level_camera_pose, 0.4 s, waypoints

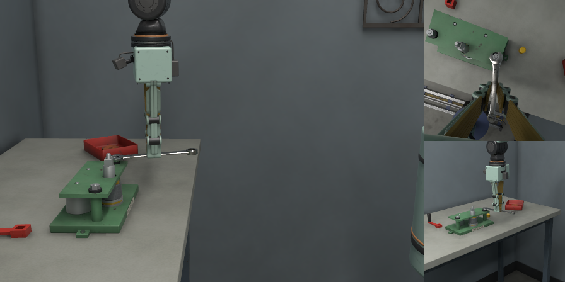R -140 327 1227, -1 100 3, -18 -3 98, 18. Base. Camera 440, 0 25 97, 100 0 0
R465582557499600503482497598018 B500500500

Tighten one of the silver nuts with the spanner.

R466582552500600500498500600008
